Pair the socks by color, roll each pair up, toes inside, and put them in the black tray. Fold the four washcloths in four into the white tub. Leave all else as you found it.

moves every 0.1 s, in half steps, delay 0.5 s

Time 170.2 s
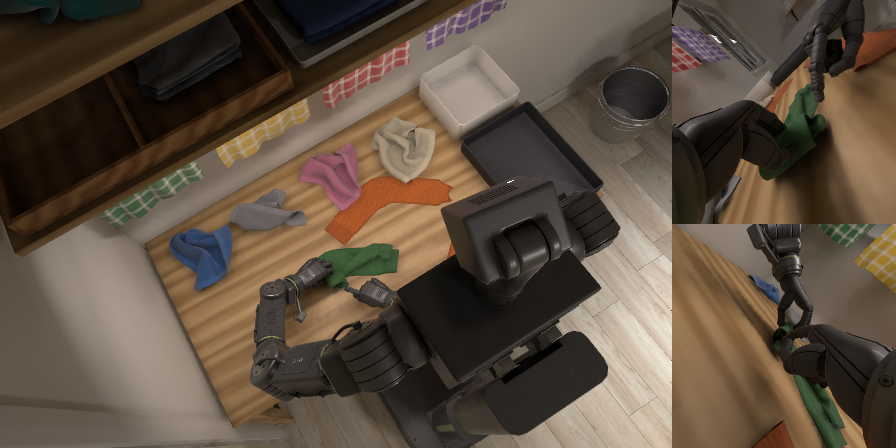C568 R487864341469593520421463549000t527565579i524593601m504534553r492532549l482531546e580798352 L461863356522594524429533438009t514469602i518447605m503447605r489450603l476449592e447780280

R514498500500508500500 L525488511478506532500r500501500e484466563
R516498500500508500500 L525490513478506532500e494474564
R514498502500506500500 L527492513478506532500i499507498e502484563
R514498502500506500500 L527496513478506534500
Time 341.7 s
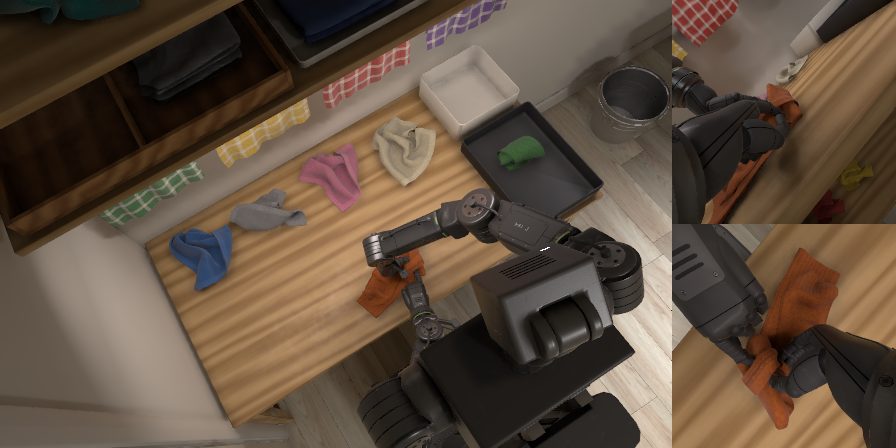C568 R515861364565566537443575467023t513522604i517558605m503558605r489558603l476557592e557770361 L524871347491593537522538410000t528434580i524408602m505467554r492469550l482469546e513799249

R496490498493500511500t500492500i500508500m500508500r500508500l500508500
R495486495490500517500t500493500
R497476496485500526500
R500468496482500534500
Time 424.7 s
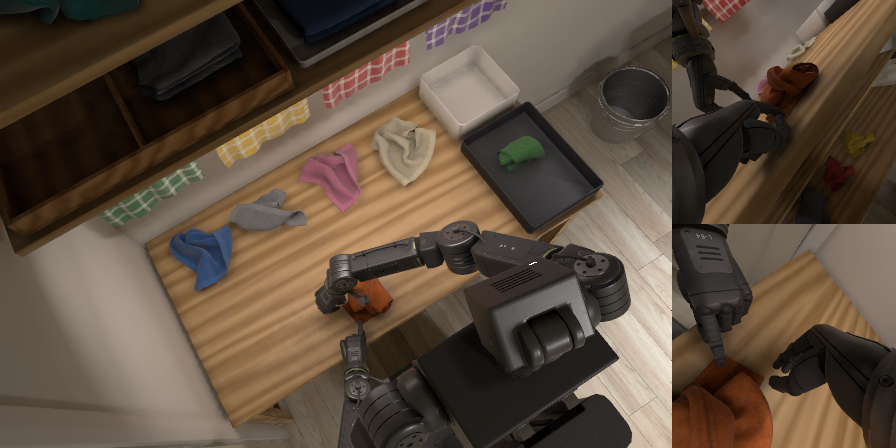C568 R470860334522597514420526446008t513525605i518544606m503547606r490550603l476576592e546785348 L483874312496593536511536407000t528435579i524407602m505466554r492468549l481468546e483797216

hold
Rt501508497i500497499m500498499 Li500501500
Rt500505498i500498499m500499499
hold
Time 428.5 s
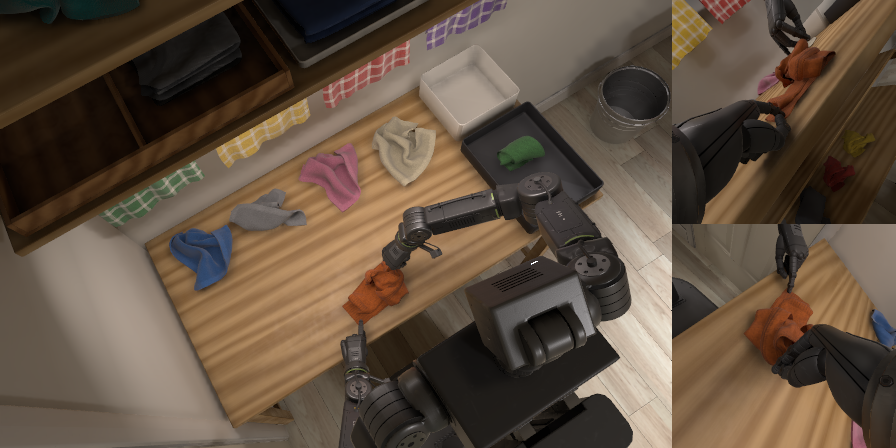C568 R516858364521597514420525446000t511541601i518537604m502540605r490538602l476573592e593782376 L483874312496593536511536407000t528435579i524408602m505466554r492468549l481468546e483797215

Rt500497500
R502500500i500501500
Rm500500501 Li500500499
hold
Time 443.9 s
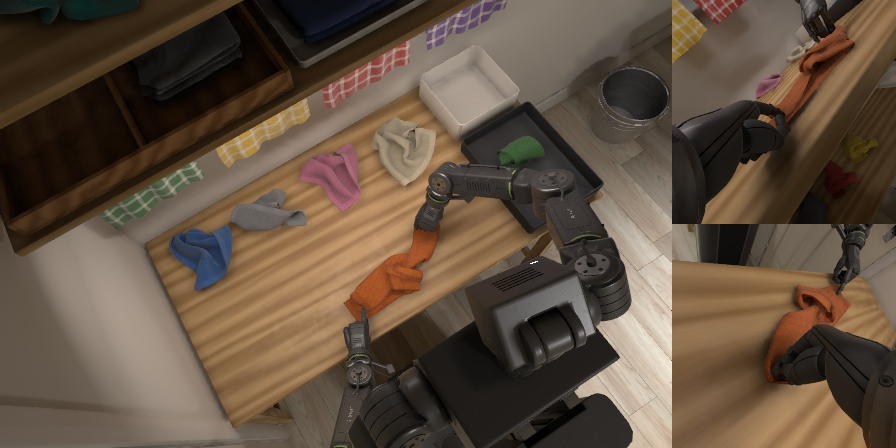C568 R538866394510598518450521416000t511546600i517535603m502540605r490538602l477570592e598781377 L485873320496593536511536407000t528435579i524408602m505466554r492468549l481468546e478799222

hold
Li500501500
hold
hold
hold
Li500500501
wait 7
Li499501500
hold
hold
Li500501499
hold
hold
Li500501500
Li500500501
hold
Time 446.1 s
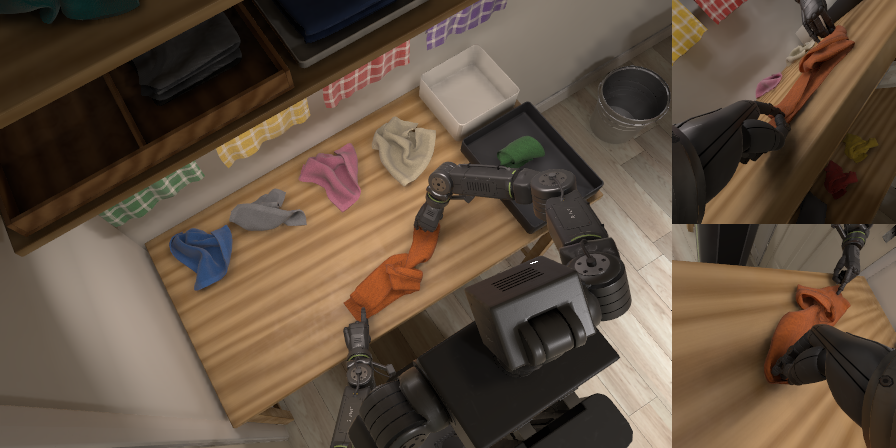C568 R538866394510598518450521416000t511546600i517535603m502540605r490538602l477570592e598781377 L485873320496593536511536407000t528435579i524408602m505466554r492468549l481468546e478799222

hold
hold
hold
hold
Li501500500
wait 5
Li499500500
hold
hold
hold
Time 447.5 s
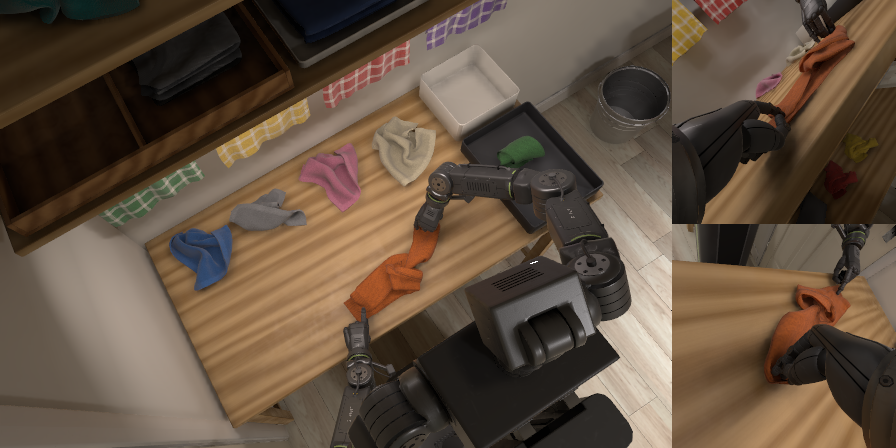C568 R538866394510598518450521416000t511546600i517535603m502540605r490538602l477570592e598781377 L485873320496593536511536407000t528435579i524408602m505466554r492468549l481468546e478799222

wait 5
R496486498e499488508
R495472495 Li500500501
R493462495
R493462493 L500498498
R491460493 L500488496i501499500
R491460491r500501500 L499476492500502500500i501498499
R489456489498502500500t504505497i500499499m501499498r499508502l500502500 L496464485500506500500
R484452484498504500500t502478506i502523504m500519502r498522503l500504500 L493456479500508500500i500502500
R470450468496508501500t500460506i503539502m501531501r499533501l500505499 L492454471500508500500i500499499
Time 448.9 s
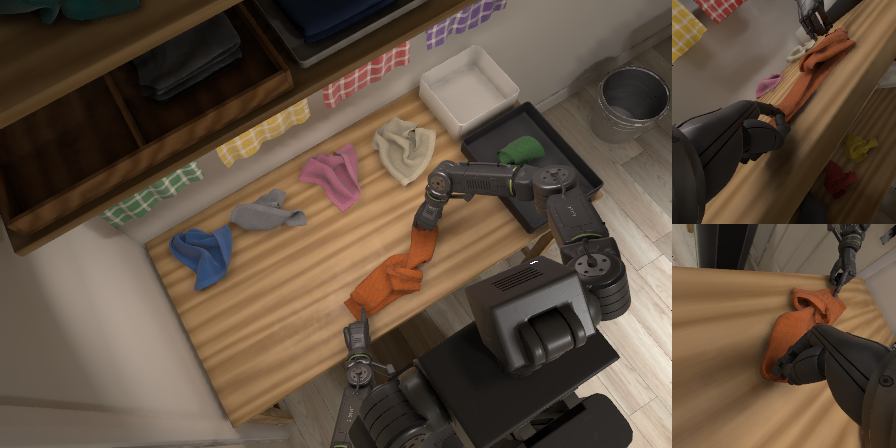C568 R537863394510598518450521416000t511546600i517535603m502540605r490538602l477570592e599778378 L485873320496593536511536407000t528435579i524407602m505466554r492468549l481468546e478799222

R456452450496510503500m500531501r500530498l501503499 L488456464500508500500i500498499
R441458436496512503500t501471501i499522499m502516499r500515498l501503499 L487460460500510500500i500498498
R434468431496512503500i498509499m501509498r501508498e473498503 L485464456500510500500i500498498
R430478427496512503500t502494499i498503500 L484468454500508500500i500498498e480454467
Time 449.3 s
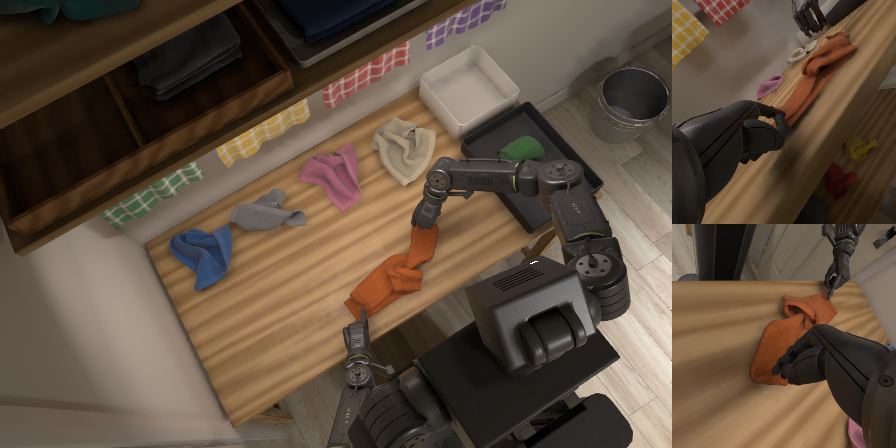C568 R536856392510598518450521416000t511546600i517536603m502541605r490540603l477571592e601775380 L485870319496593536510536407000t528435579i525407603m505466554r492468549l481468546e474796221

R431486425496512503500 L484472452500508500500i500497498e491456463
R431492425495512505500 L482476449502508500500i500497498e505460456
R431496425495512505500 L484480450502510500500i500497498e526468451
R431502425495512505500 L484484452500508500500i501497498e549480448
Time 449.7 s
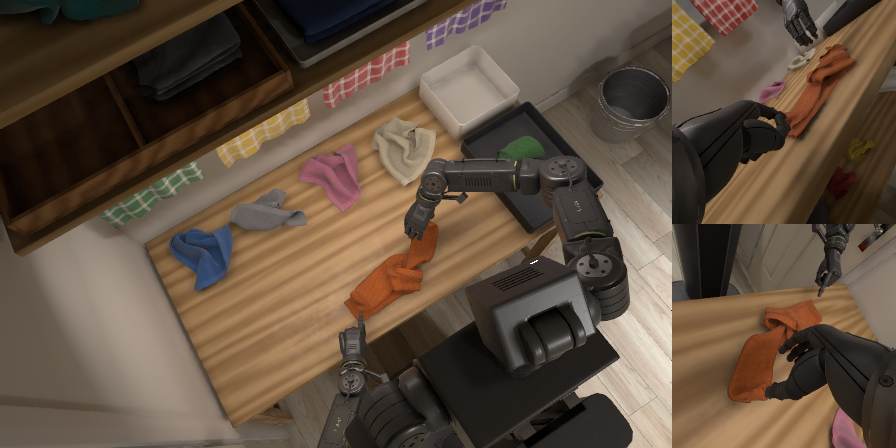C568 R529848385510598515446518418052t511508606i520573605m502572606r489574603l478574592e601774381 L483862314498593536505536407000t528435579i524410604m505466554r492468549l481468546e468789216

R431506425495512505500 L486486454500506500500i501497498
R430512427498512504500 L487490462500506502500i501496498
R432516427498512504500 L490492469
R432522429497514506500 L494496481
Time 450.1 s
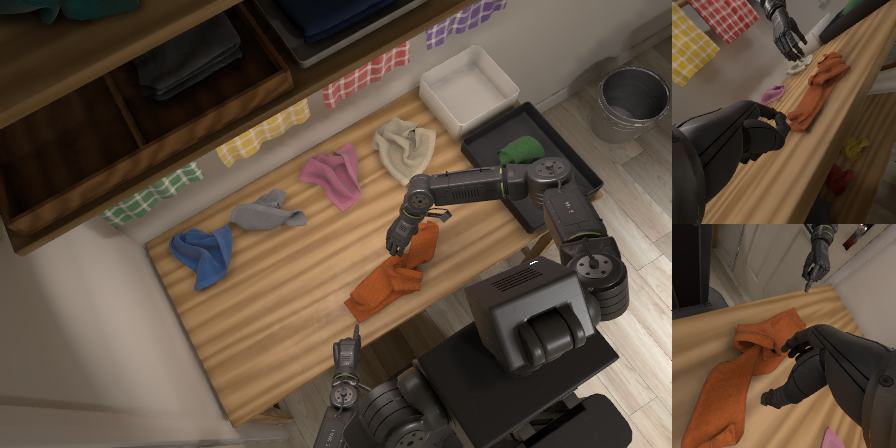C568 R516845372509599512439515422061t513502605i518576605m503577605r489577602l477578591e594775380 L480857305500593536500536407000t528435579i524411604m505466554r492468549l481468546e466781209

R434528429495512505500 Li500497498
R436538432495512505500 Li500497498
R441546436495512505500 L502498500500500500500i500497498
R450554445497512506500 Li500497498
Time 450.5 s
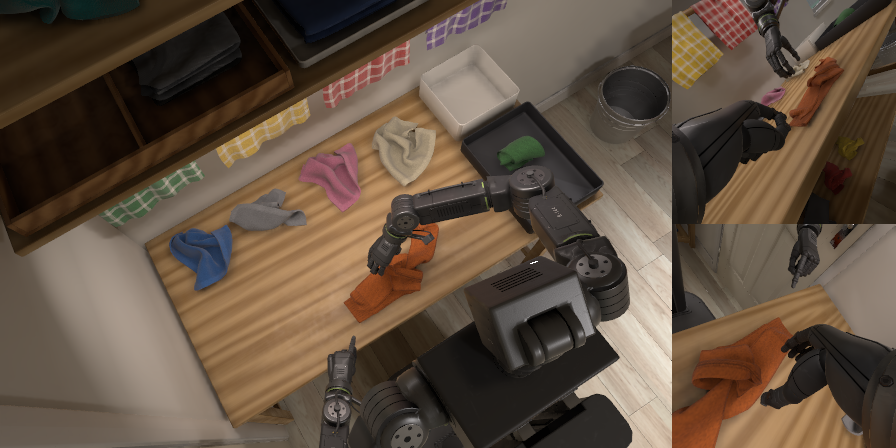C568 R504846359508599509433512426062t513502605i518576605m503577605r489577602l477578591e585778377 L478855298502593536496536407000t528435579i524411604m505466554r492468549l481468546e477779200

R463558457498510504500 Li501497498
R479556473498508504500 Li501496498
R490548487500506502500
R499534494500504502500
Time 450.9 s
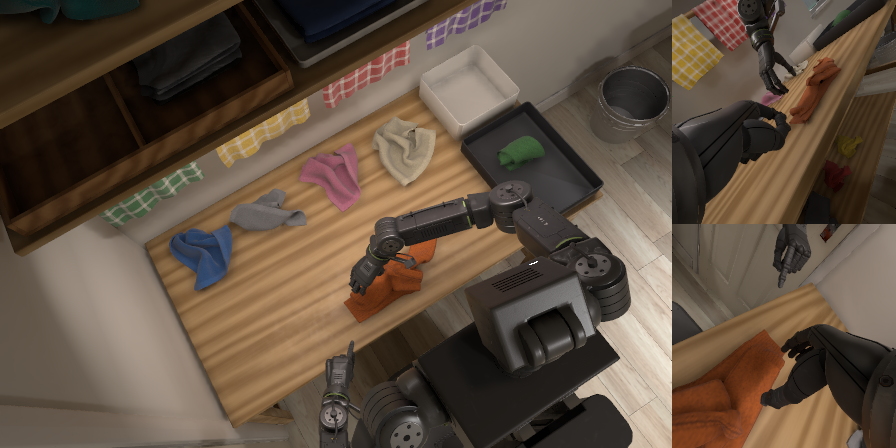C568 R492851346506600506428509431062t513502605i518576605m503577605r489577602l477578591e575784370 L477854295502593536495536407000t528435579i524411604m505466554r492468549l481468546e481779199

R500520498 Li500497498
R502514500 Li500497498
R502512500 Li500497498
R504512500 Li500497498
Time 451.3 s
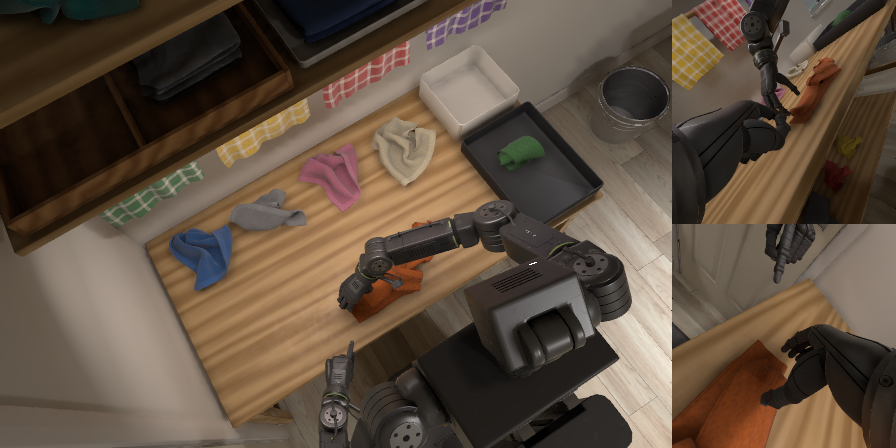C568 R484861338505600503423506436062t513502605i518576605m503577605r489577602l477578591e567789362 L477854295502593536495536407000t528435579i524411604m505466554r492468549l481468546e481778199

R502512500 Li501497498
Li501497498
Li501496498
R502500498
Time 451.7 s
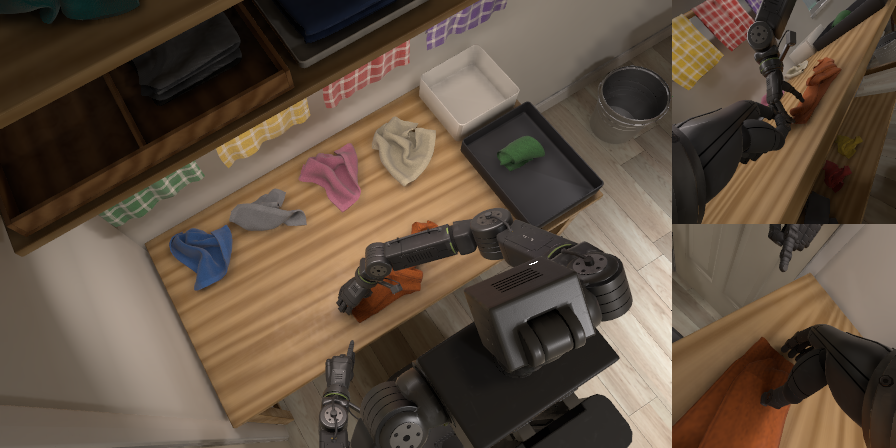C568 R484866337504600503422505437062t513502605i518576605m503577605r489577602l477578591e566791359 L477854295502593536495536407000t528435579i524411604m505466554r492468549l481468546e481778199

hold
Li500497498
Li500497498
Li500497498
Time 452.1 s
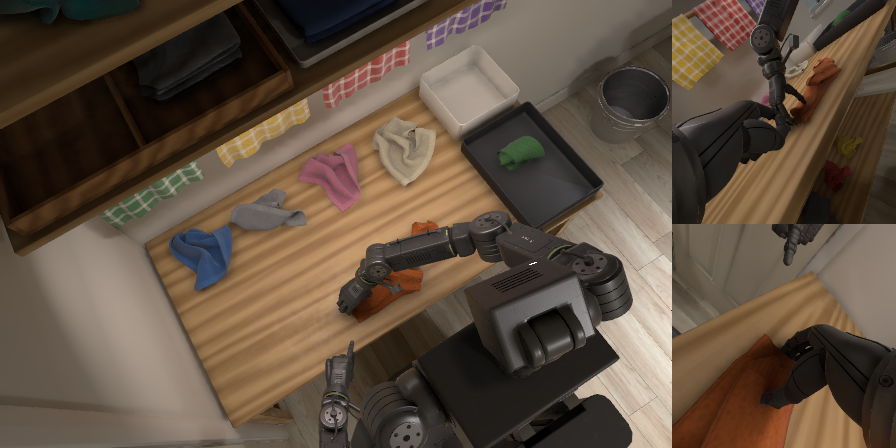C568 R484868337504600503422505437062t513502605i518576605m503577605r489577602l477578591e565792357 L477854295502593536495536407000t528435579i524411604m505466554r492468549l481468546e481778199

Rt500501500i500497500m500497501r500497500l500498501 Li500497498
Rt500503500i500495500m500495501r500495500l500495501 Li501497498
Ri500495500m500495500r500495500 Li501496498
Rt500503500r500496500
Rt500503500r500498500
Rt500503500 Li500497498
Ri500498500m500499500r500496500l500496500 Li500497498
Rt500511500i500493500m500496500r500494500l500494500 Li500497498
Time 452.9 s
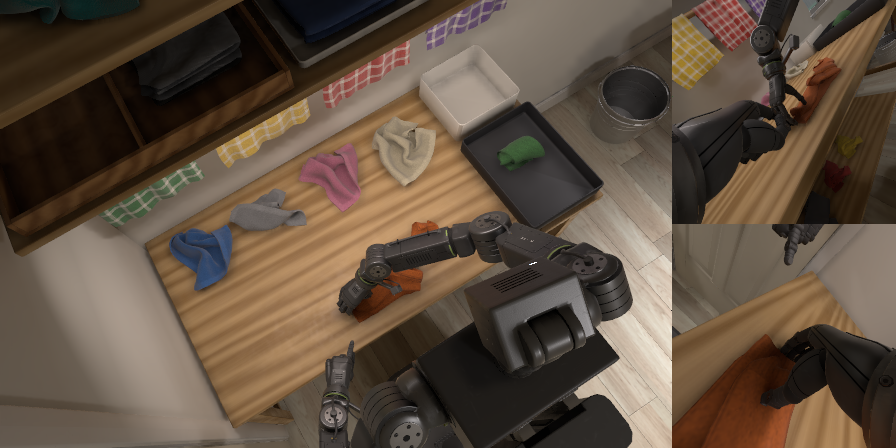C568 R484868337504600503422505437058t513503605i518574605m503574606r489575602l477575592e565792357 L477854295502593536495536407000t528435579i524411604m505466554r492468549l481468546e481779199

Rt500503500i500497500m500497500r500498500l500498500 Li500497498
Rt500503500i500496500m500495500r500497500l500498500 Li501497498
Rt500502500m500499500r500496500l500497500 Li501497498
Rt501514498i500493499m500497499r500495500l500495500 Li501496498
Rt500503500i500499500m500498500r500500499l499500500
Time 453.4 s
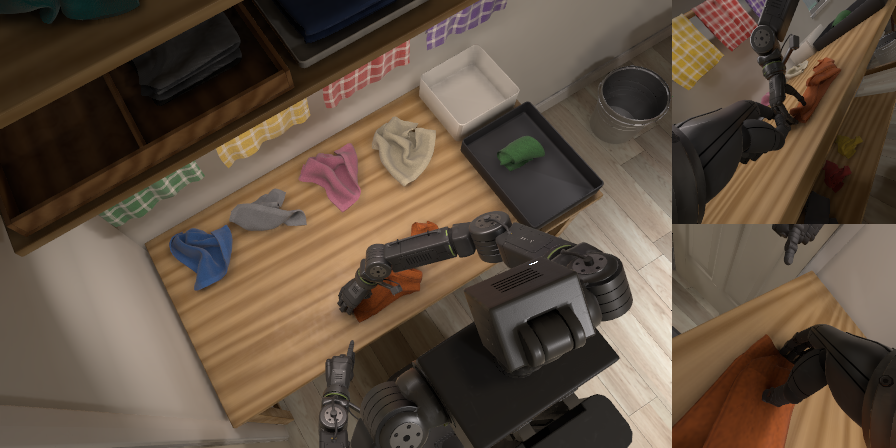C568 R484868337504600503422505437052t513506605i518571605m503571605r490570602l477572592e565792357 L477854295502593536495536407000t528435579i524411604m505466554r492468549l481468546e481779199

Rt500510498i500494499m500495499r500496500l500496500
Rt499500500i500498500m500498500r500497500l500497500 Li500497498
Rt499502500i500497500m500496500r500496500l500496500 Li500497498
Rm500496501r500498500 Li500497498
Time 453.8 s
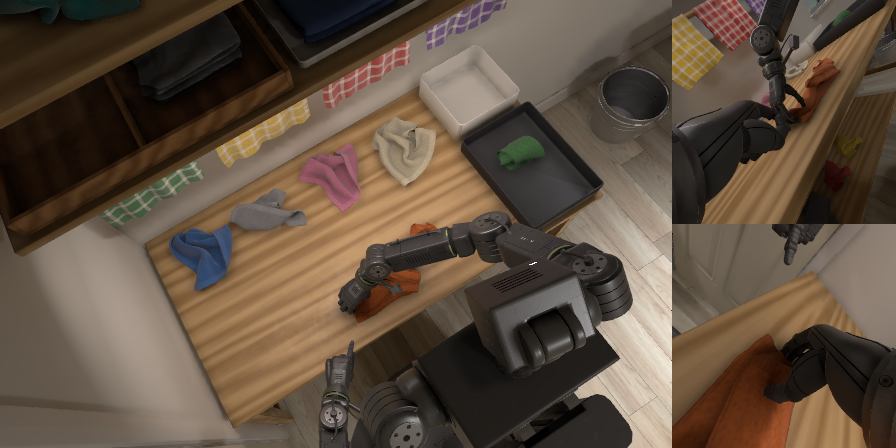C568 R484868337504600503422505437042t513511605i518565605m503567605r490565602l477567592e565792357 L477854295502593536495536407000t528435579i524411604m505466554r492468549l481468546e481779199

Rt500499500i500501500m500501500r500497500l500497500 Li500497498
Rt501508499i500496500m500499500r500496500l500496500 Li500497498
Rt500501500i500499500m500498500r500501500l501500500 Li501496498
Rt500506499i500497500r500498500l500498500
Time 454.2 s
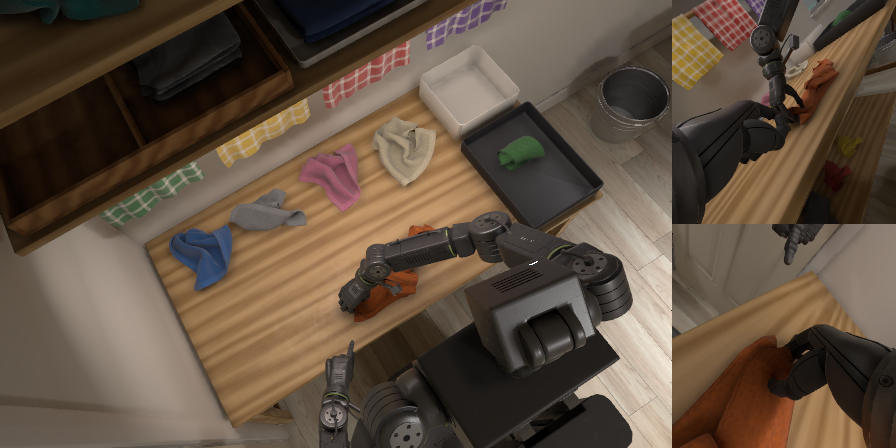C568 R484868337504600503422505437029t513520604i518560605m503563604r490561602l477563592e565792357 L477854295502593536495536407000t528435579i524411604m505466554r492468549l481468546e481779199

Rt499497500i500501500r500502500l500502500
Rt500500501i500498500m500498500r500498500l500497500 Li500497498
Rt500502501i500496500m500495500r500496500l500496500 Li500497498
Li500497498
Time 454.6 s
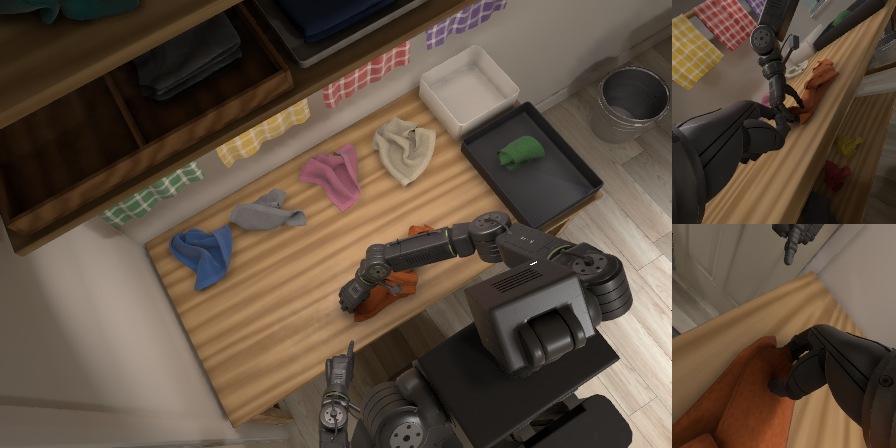C568 R484868337504600503422505437027t513520604i518559605m503561605r490557602l477559592e565792357 L477854295502593536495536407000t528435579i523411604m505466554r492468549l481468546e481779199

Rt500501500i500501500m501500500r500496500l500497500 Li500497498
Rt501514496i500494499m500497499r500495500l500496500 Li501497498
Rt502525490i499488496m500494497 Li501497498
Rt499500500i500499500m500499500r500501500l500501500 Li501496498
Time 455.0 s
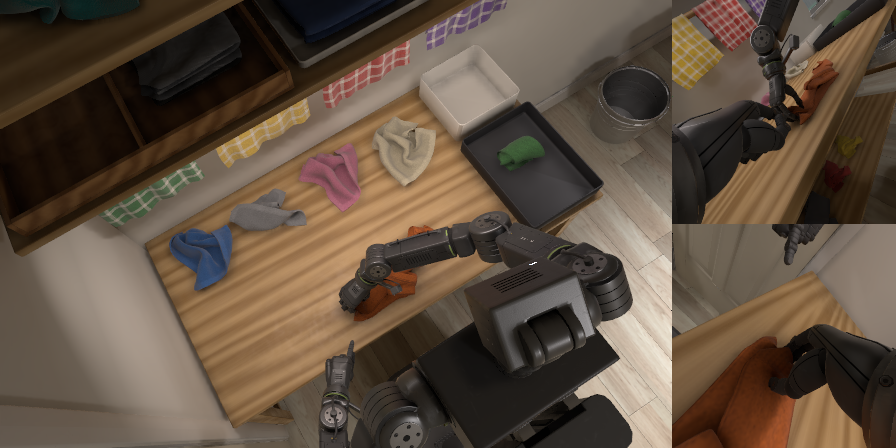C568 R484868337504600503422505437023t513522604i518557605m503558605r490557602l477558592e565792357 L477854295502593536495536407000t528435579i524411604m505466554r492468549l481468546e481779199

Rt500499501i500500501m500500501r500499500l500499500
Rt501508498i500495499m500498500
Rt502515494i500491497m500495498r500497500l501497500 Li500497498
Rt502515494i500491497m500495498r500497500l501497500 Li500497498
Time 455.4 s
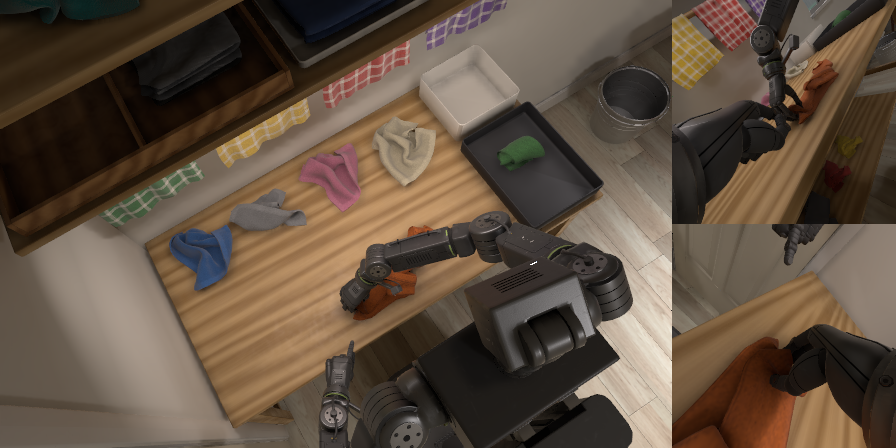C568 R484868337504600503422505437016t513526604i518554605m504555605r490552602l476553592e565792357 L477854295502593536495536407000t528435579i524411604m505466554r492468549l481468546e481779199

Rt503524487i499486494m501493497 Li500497498
Rt504525486i499485493m501493497 Li500497498
Rt504525486m500493497r500498500 Li501497498
Rt504525486i500484493l500499500 Li501496498
Rm500492497
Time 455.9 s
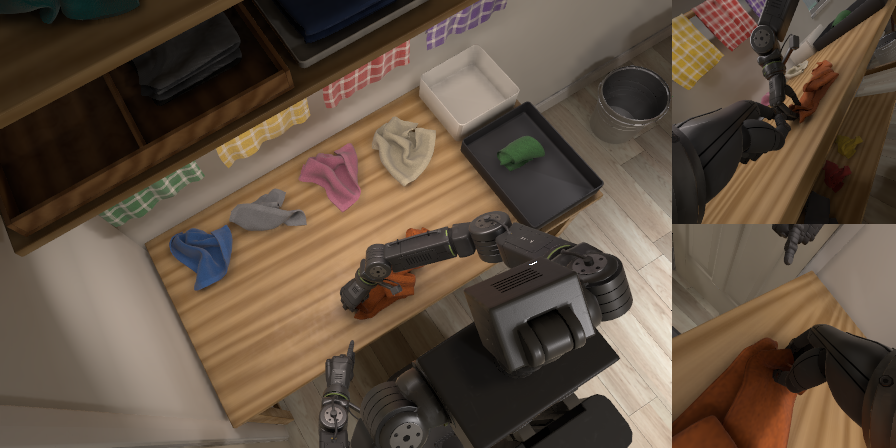C568 R484868337504600503422505437005t513533603i518550605m503552604r489550602l477551592e565792357 L477854295502593536495536407000t528435579i524411604m505466554r492468549l481468546e481779199

Rt504526486
Rt503526486r500498499 Li500497498
R504496500l500499500 Li500497498
R506488501500502502500m500491497e506494515 Li500497498
R508474503 Li500497498e504502499
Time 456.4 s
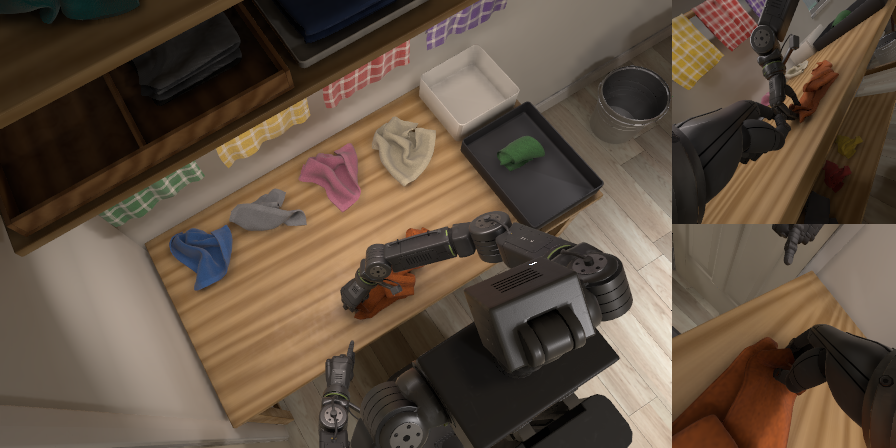C568 R484868337504600503422505437003t513534602i518550604m503551604r489548603l477548592e565792357 L477854295502593536495536407000t528435579i524411604m505466554r492468549l481468546e481779199

R509458507498502504500i497483493r500498500 Li501497498
R513448510496504503500t503527485 Li501497498
R513444510495504505500i499482493 Li501496498
R511446507l500499500
R509456505498502504500r501498499
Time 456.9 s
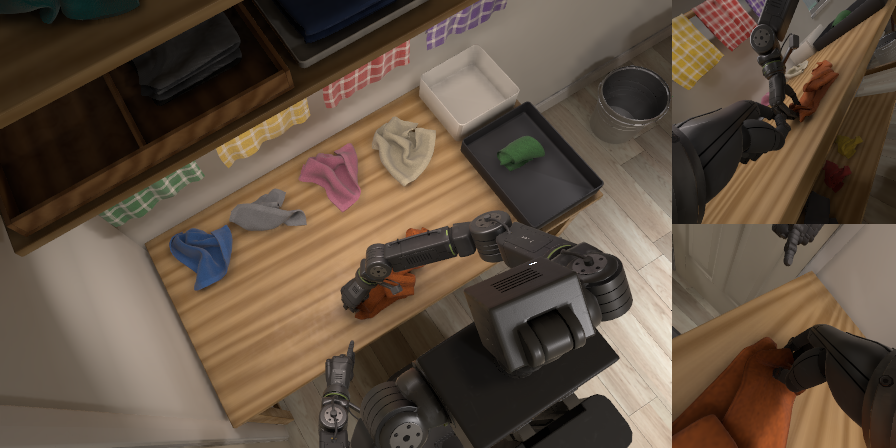C568 R484868337504600503422505438003t514535603i519550605m503550604r489547602l477547592e566792358 L477854295502593536495536407000t528435579i524411604m505466554r492468549l481468546e481779199

R509468505498502502500m501491496 Li500497498
R506480503t503528485l500499500 Li500497498
Li500497498
L502500498i500497498
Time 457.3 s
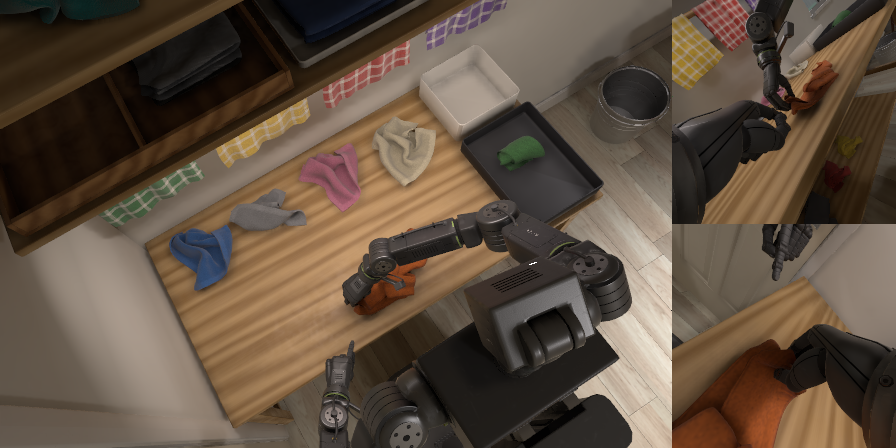C568 R485861338502600502421503439003t512535603i515551605m502549605r489546603l477547592e570789363 L477854295502593536495536407000t528435579i524411604m505466554r492468549l481468546e481779198

Rt503528484i495482492m501490496r500498500 Li500497498
Li501496498
hold
Rt503529484r500497499
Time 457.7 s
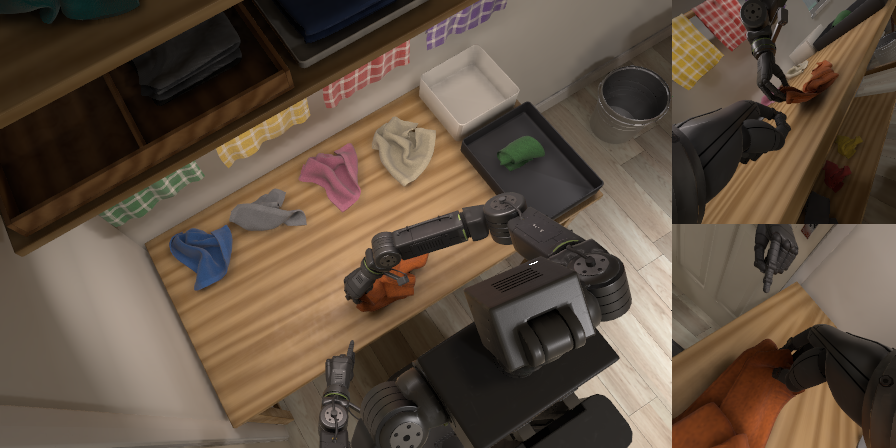C568 R486853340500600500420500440003t514534603i521549605m503550605r490546603l477546592e573788367 L477854295502593536495536407000t528435579i524411604m505466554r492468549l481468546e481779198

Li500497498
R504496500 Li500497498
R508482503502500502500l500499500 Li500497498
R513464508 Li501497498
R521442513504502502500m501489495 Li501497498
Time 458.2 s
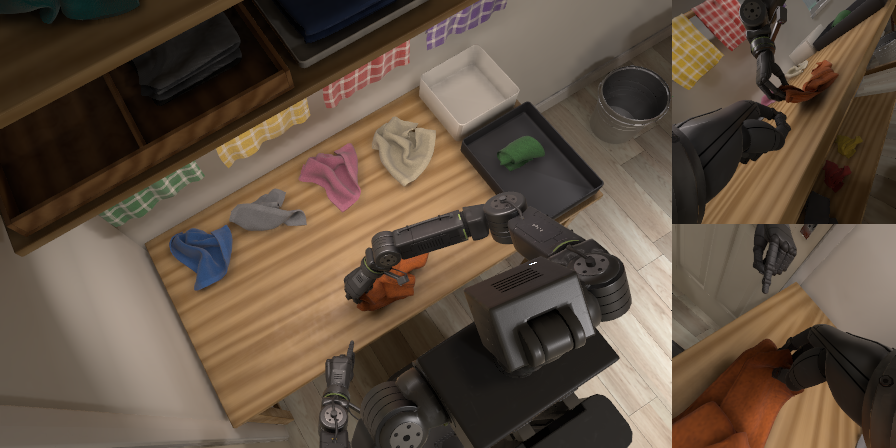C568 R486853340500600500420500440003t514534603i522549605m503550605r489546603l477545592e573788367 L477854295502593536495536407000t528435579i524411604m505466554r492468549l481468546e482779198

R526426517504502502500 Li500497498
R530416520506502503500 Li500496498
R532414520504502502500
R534416522504502502500
R535418525504502502500e538458535
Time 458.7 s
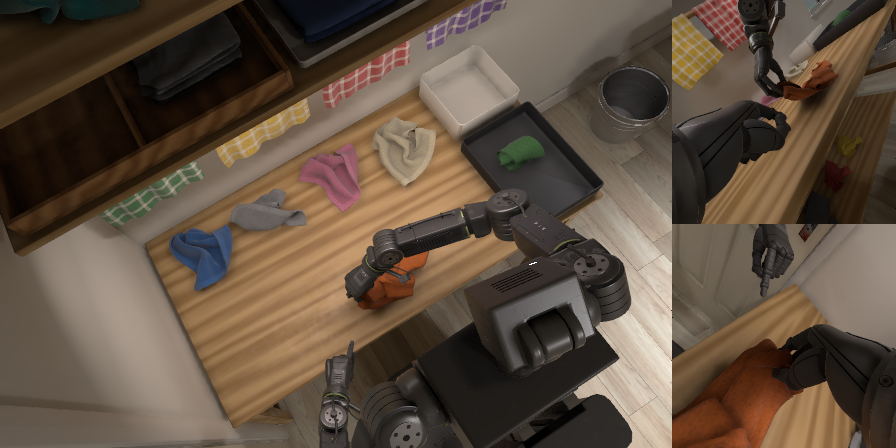C568 R487849341499600501420500440003t514534603i522549605m503550606r489545603l477544592e575787368 L477854295502593536495536407000t528435579i524411604m505466554r492468549l481468546e482779198

R537418527506502503500
R537420527506502503500
R539420527506502503500
R541422529506502503500
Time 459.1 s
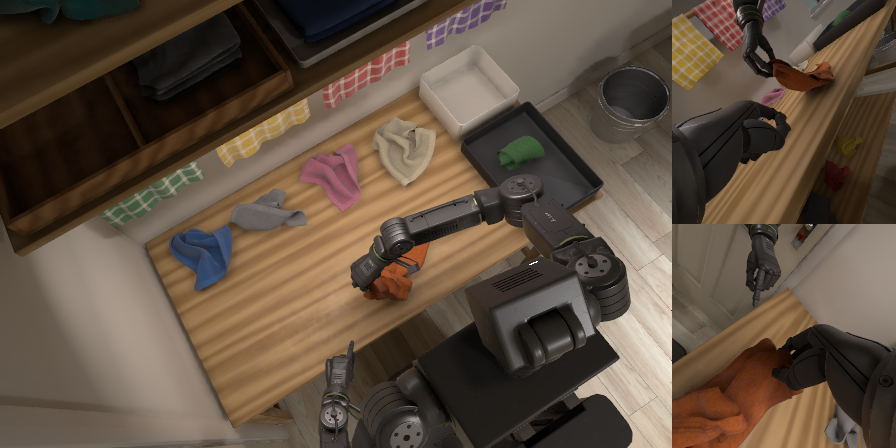C568 R492835344497600504419500442003t514534603i522549605m503550606r489545603l477544592e581782374 L477854295502593536495536407000t528435579i524411604m505466554r492468549l481468546e482779198

R541422529505502505500
R542424531
R544424534505502505500
R546426536506502503500
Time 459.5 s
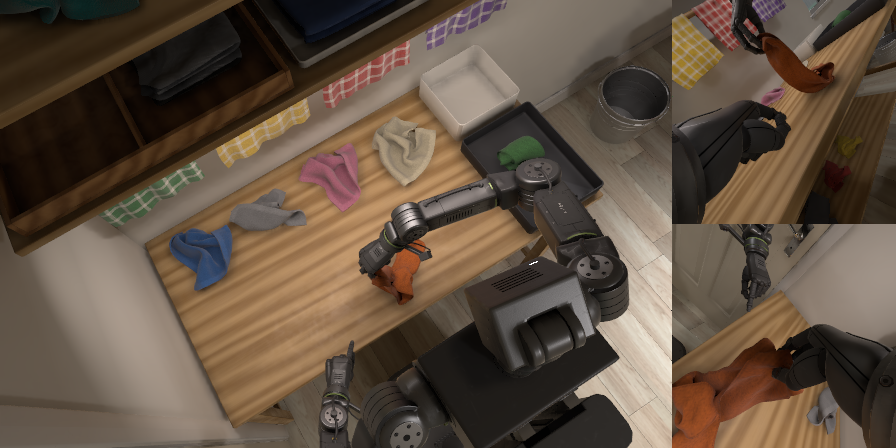C568 R498821349495600507418500443003t514534603i522549605m503550606r489545603l477544592e588774380 L477854295502593536495536407000t528435579i524411604m505466554r492468549l481468546e482779198

R548428538506502503500
R548430538506502503500
R550430538506502503500
R550432538506502503500
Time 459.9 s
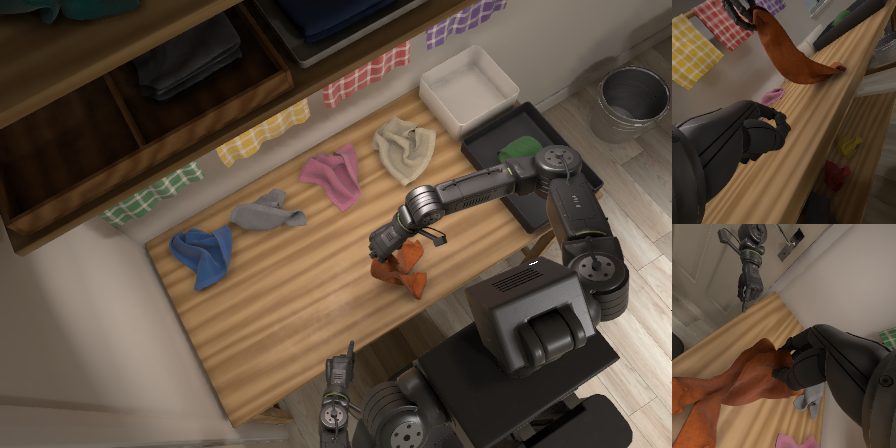C568 R505807355493599510417500444003t514534603i522549605m503550606r489545603l477544592e596767384 L477854295502593536495536407000t528435579i524411604m505466554r492468549l481468546e482779198

R552434539506502503500
R553436541505502505500
R555438541505502505500
R557440541506500503500
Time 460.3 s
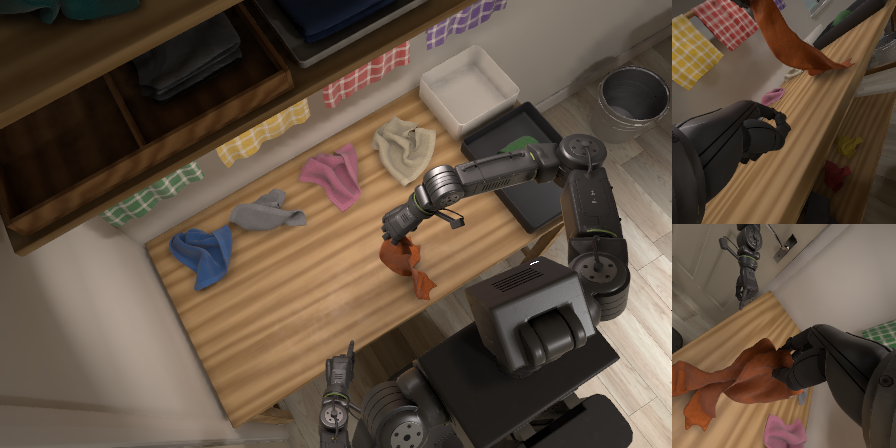C568 R512796361491599514417500445003t514534603i522549605m503550606r489545603l477544592e605760386 L477854295502593536495536407000t528435579i524411604m505466554r492468549l481468546e482779198

R559444542506500503500e561464483
R559446542506502503500e559464481
R560450540506502503500e555466479
R554456535504502502500
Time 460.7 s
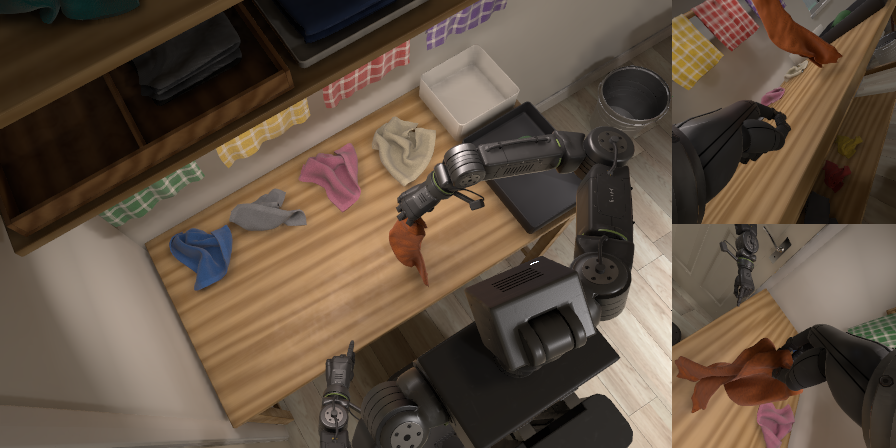C568 R521783370488598518416500446003t514534603i522549605m503550606r489545603l477544592e615754386 L477854295502593536495536407000t528435579i524411604m505466554r492468549l481468546e482779198

R545464530504500502500
R534474522
R521484513502500500500
hold
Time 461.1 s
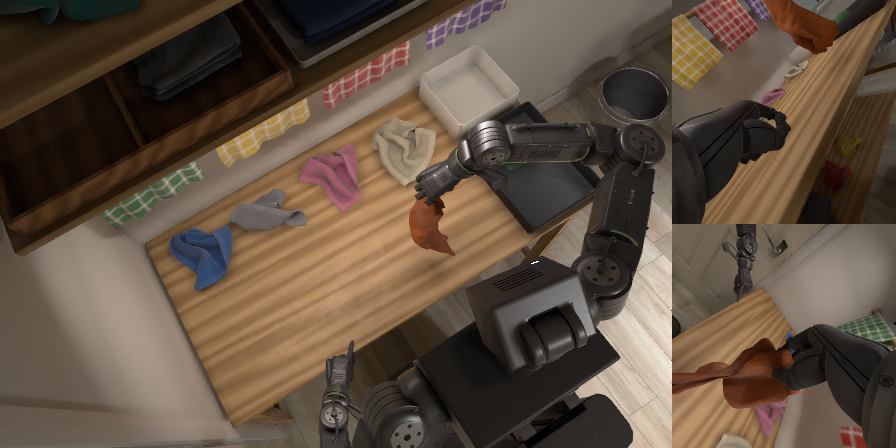C568 R531774378486597521415500447003t514534603i522549605m503550606r489545603l477544592e626747383 L477854295502593536495536407000t528435579i524411604m505466554r492468549l481468546e482779198

hold
hold
hold
hold
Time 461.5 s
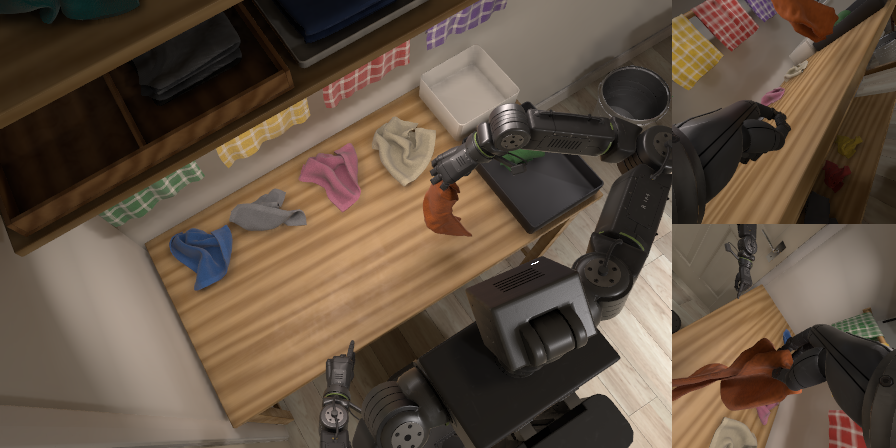C568 R538768383485596523415499447003t514534603i522549605m503550606r489545603l477544592e634744380 L477854295502593536495536407000t528435579i524411604m505466554r492468549l481468546e481779198

hold
R500500496
hold
hold
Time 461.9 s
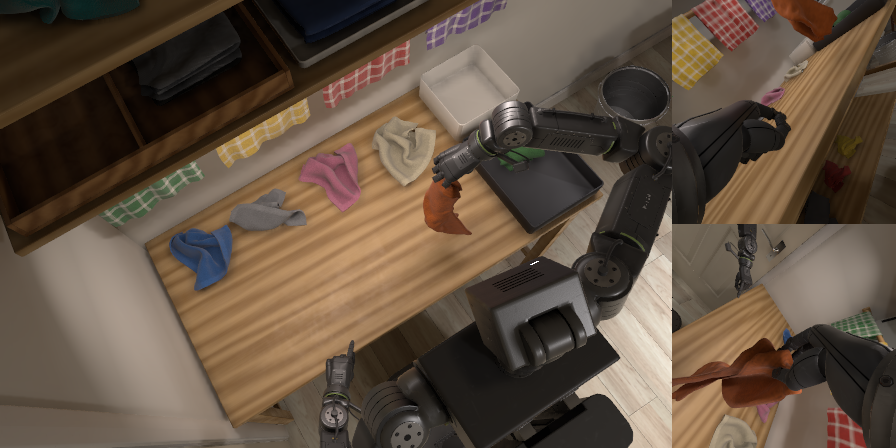C568 R539767384485596523415500447003t514534603i522549605m503550606r489545603l477544592e635743380 L477854295502593536495536407000t528435579i524411604m505466554r492468549l481468546e481779198

hold
hold
hold
hold
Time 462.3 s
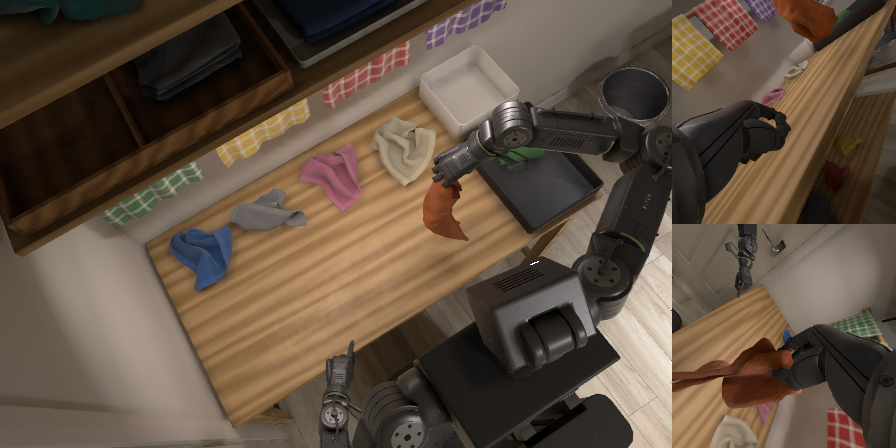C568 R539767384485596523415500447003t514534603i522549605m503550606r489545603l477544592e634743380 L477854295502593536495536407000t528435579i524411604m505466554r492468549l481468546e481779198

hold
hold
hold
hold
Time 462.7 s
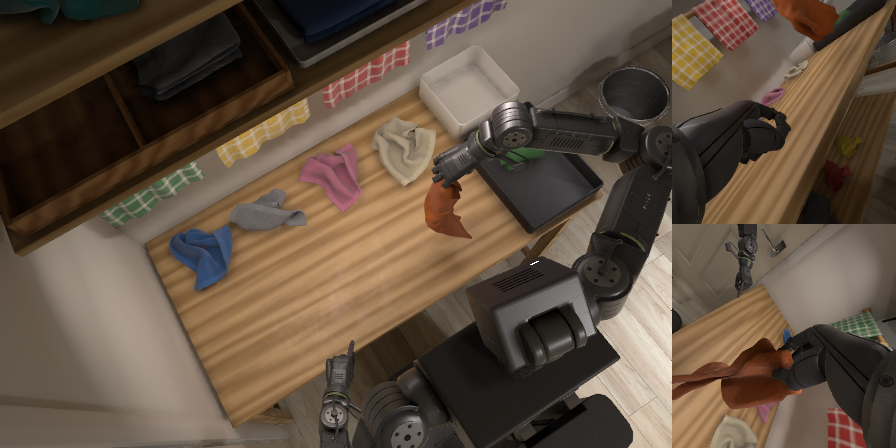C568 R539767383485596523415500447003t514534603i522549605m503550606r489545603l477544592e634743380 L477854295502593536495536407000t528435579i524411604m505466554r492468549l481468546e481779198

hold
hold
hold
hold
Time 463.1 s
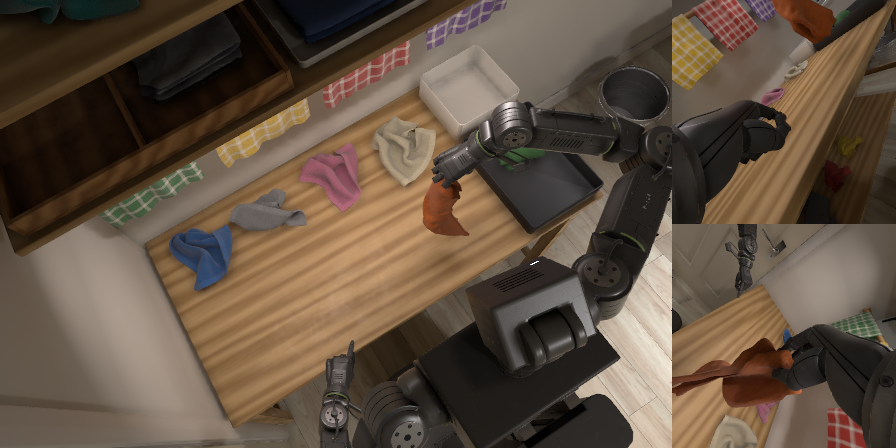C568 R539767383485596523415500447003t514534603i522549605m503550606r489545603l477544592e634743380 L477854295502593536495536407000t528435579i524411604m505466554r492468549l481468546e481779198

hold
hold
hold
hold
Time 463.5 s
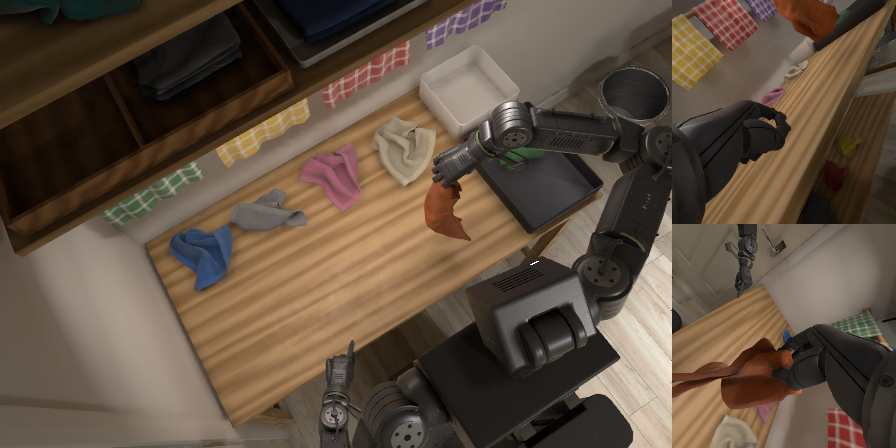C568 R539767383485596523415500447003t514534603i522549605m503550606r489545603l477544592e634743380 L477854295502593536495536407000t528435579i524411604m505466554r492468549l481468546e481779198

hold
hold
hold
hold
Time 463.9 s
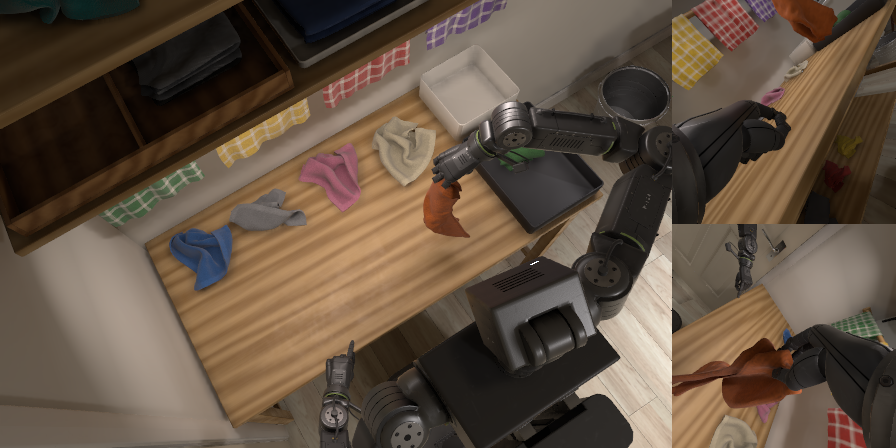C568 R539767383485596523415500447003t514534603i522549605m503550606r489545603l477544592e634743380 L477854295502593536495536407000t528435579i524411604m505466554r492468549l481468546e481779198

hold
hold
hold
hold
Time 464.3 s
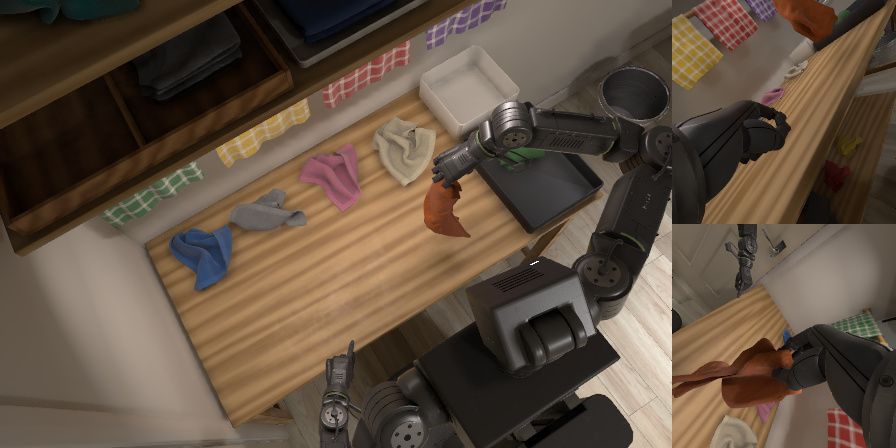C568 R539767383485596523415500447003t514534603i522549605m503550606r489545603l477544592e634743380 L477854295502593536495536407000t528435579i524411604m505466554r492468549l481468546e481779198

hold
hold
hold
hold
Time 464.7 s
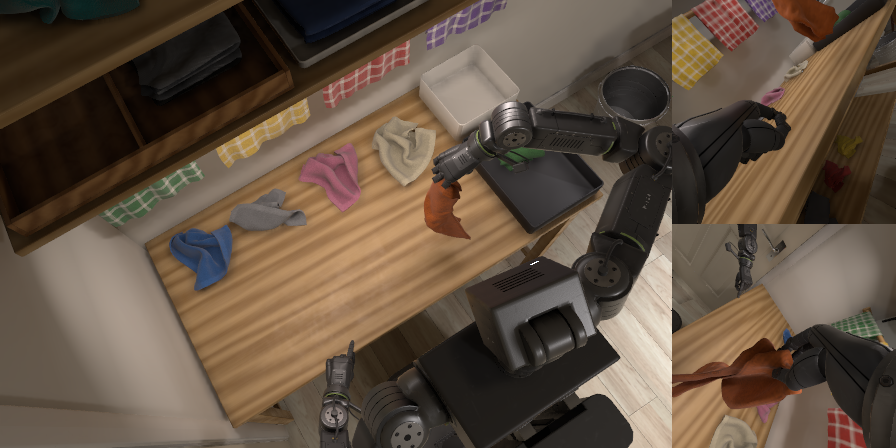C568 R539767383485596523415500447003t514534603i522549605m503550606r489545603l477544592e634743380 L477854295502593536495536407000t528435579i524411604m505466554r492468549l481468546e481779198

hold
hold
hold
hold
hold
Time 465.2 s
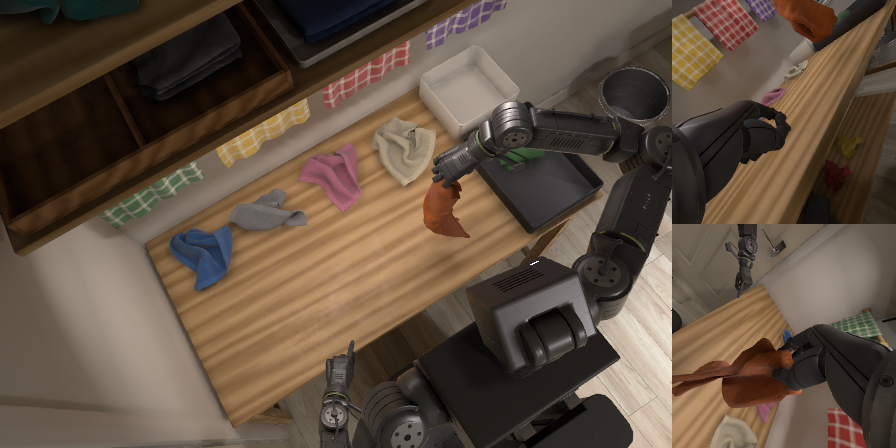C568 R539767383485596523415500447003t514534603i522549605m503550606r489545603l477544592e634743380 L477854295502593536495536407000t528435579i524411604m505466554r492468549l481468546e481779198

R510500503500504502500
R517500510500508502500
R528504520500512502500
R535506525498514504500
R539510527498516504500
R539514527498518504500
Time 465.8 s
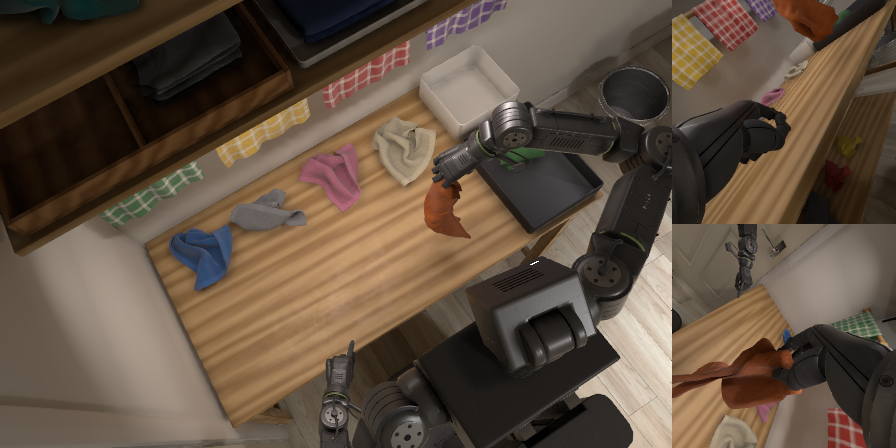C568 R539767383485596523415500447003t514534603i522549605m503550606r489545603l477544592e634743380 L477854295502593536495536407000t528435579i524411604m505466554r492468549l481468546e481779198

R537516527498518504500
R535518525498518504500
R534520522498518504500
R532522522500518504500
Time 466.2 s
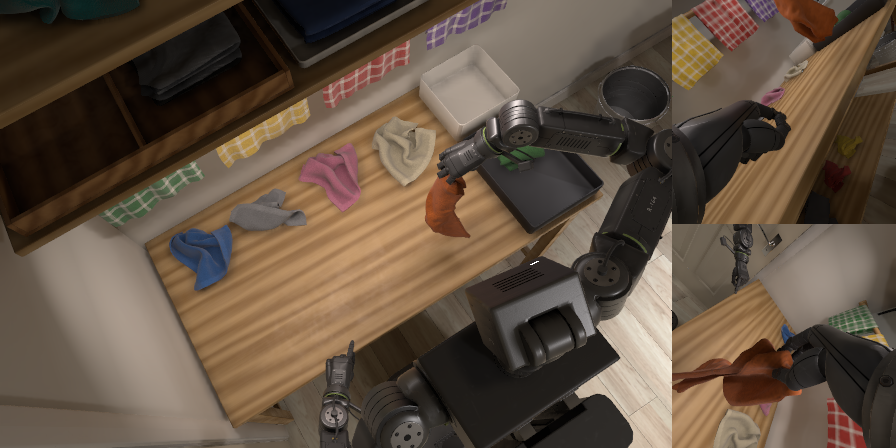C568 R542768387485596523412498452003t514534603i522549605m503550606r489545603l477544592e639743377 L477854295502593536495536407000t528435579i524411604m505466554r492468549l481468546e481779198

R530524520498518504500
R528528520498518504500
R524530517496518503500
R520530515496516503500
